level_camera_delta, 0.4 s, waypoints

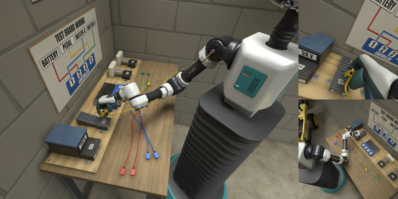R -212 677 594, -27 95 -17, -93 -21 29, 5, tips 14 33 124, 16 60 125, 6 45 62, -10 43 56, -22 42 51. Base. Camera 782, 4 68 73, 100 -6 0

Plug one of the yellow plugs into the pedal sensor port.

R498500501512457494495t506539480i508462478m500500501r500500500l501500499 B500500500
